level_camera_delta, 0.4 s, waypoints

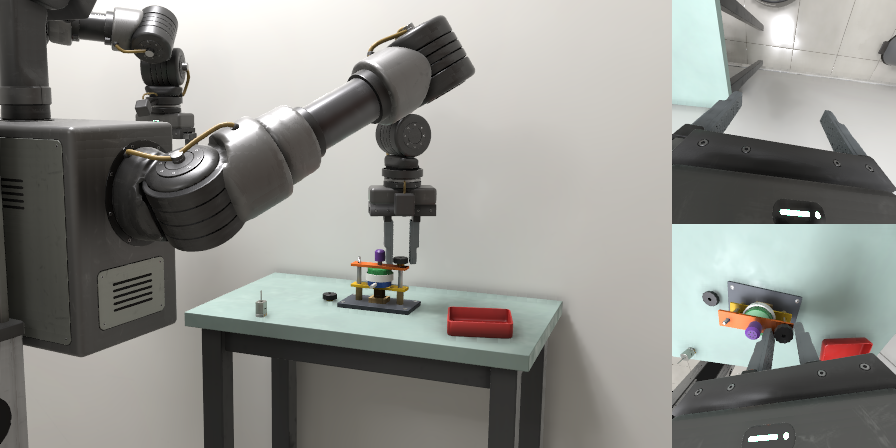R 113 287 1411, 0 100 0, 100 0 4, 29. L -330 172 1630, 0 100 0, -88 0 48, 110. Base. Camera 379, 0 16 99, 100 -1 0

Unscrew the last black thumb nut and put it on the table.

R500500500500612500500 L500500500 B500500500
